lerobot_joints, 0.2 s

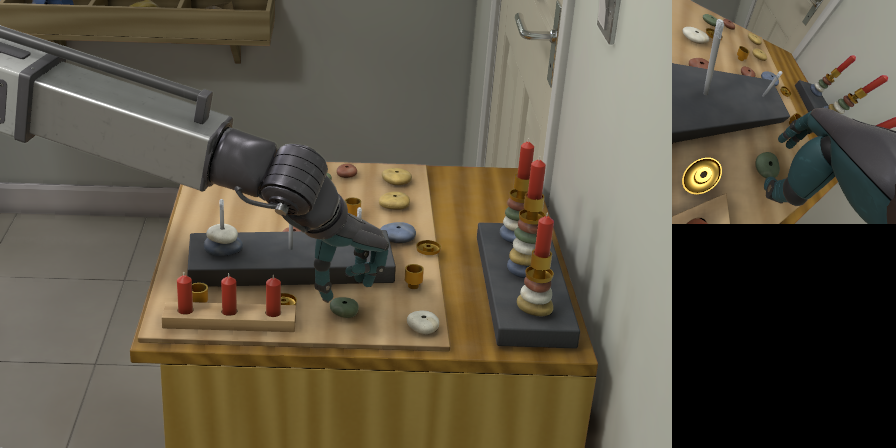R joints 22 79 215 35 -62 -69, 761 -178 856, -1 0 -100, 82 58 -1, 53, tips 15 13 122, 24 81 123, 7 81 123, -9 32 78, -18 32 70. Torso joints 692. Base. Camera 572 -1483 1667, 12 87 -48, 99 -12 3
{"j1.pos": 22.0, "j2.pos": 78.8, "j3.pos": 214.5, "j4.pos": 34.8, "j5.pos": -62.2, "j6.pos": -69.2, "grip.pos": 57, "thumb_x.pos": 14.8, "thumb_y.pos": 13.5, "thumb_z.pos": 122.0, "index_x.pos": 24.1, "index_y.pos": 81.1, "index_z.pos": 123.1, "middle_x.pos": 6.8, "middle_y.pos": 81.3, "middle_z.pos": 122.7, "ring_x.pos": -8.5, "ring_y.pos": 31.7, "ring_z.pos": 78.5, "little_x.pos": -18.4, "little_y.pos": 32.2, "little_z.pos": 70.3, "t1.pos": 691.9, "forward.pos": 0.0, "left.pos": 0.0, "turn_left.pos": 0.0}

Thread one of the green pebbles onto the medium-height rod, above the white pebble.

{"j1.pos": 22.0, "j2.pos": 78.4, "j3.pos": 213.9, "j4.pos": 34.9, "j5.pos": -61.7, "j6.pos": -69.5, "grip.pos": 57, "thumb_x.pos": 14.8, "thumb_y.pos": 13.4, "thumb_z.pos": 122.0, "index_x.pos": 24.0, "index_y.pos": 81.3, "index_z.pos": 123.1, "middle_x.pos": 6.8, "middle_y.pos": 81.3, "middle_z.pos": 122.7, "ring_x.pos": -8.5, "ring_y.pos": 30.8, "ring_z.pos": 77.8, "little_x.pos": -18.1, "little_y.pos": 32.4, "little_z.pos": 70.6, "t1.pos": 691.9, "forward.pos": -0.1, "left.pos": 0.1, "turn_left.pos": 0.0}
